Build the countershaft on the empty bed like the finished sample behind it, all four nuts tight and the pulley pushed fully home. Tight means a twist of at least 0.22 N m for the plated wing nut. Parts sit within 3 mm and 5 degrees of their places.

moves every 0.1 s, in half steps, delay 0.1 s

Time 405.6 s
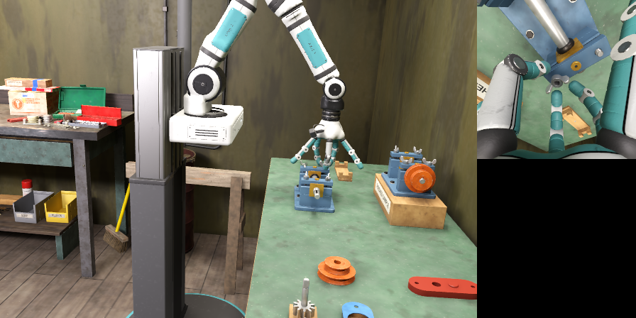C516 R577602608498600500512500599037t500473646i609465633m516522647r485521647l390464631e514460615

R496492498501500497500l499500499
R494488499499500496500
R487490509i502499498
R473494525
R474498536l498499498
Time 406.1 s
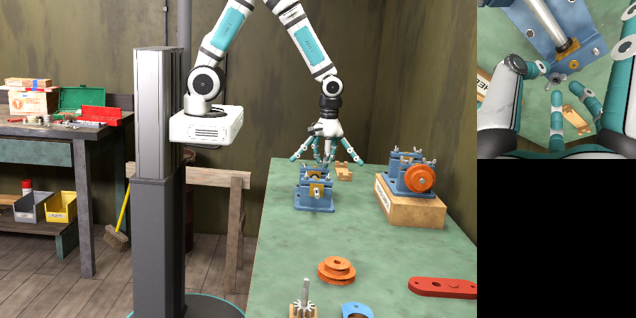C516 R575600609500600500512500599037t500473646i609465633m516522647r485522647l389464631e511459616

R488498544i504499496
R506498539
R524500530l499500499
R538500514t500503499
R541500493t500504499
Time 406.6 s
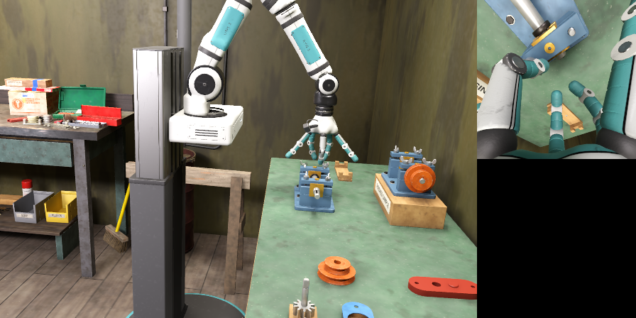C516 R575600619500600500512500599039t500470647i609465633m516522647r485522647l387463629e510459620

R533498474t500504499
R518498457
R495500456l498499498
R473500463t500496501
R460500479t500495502
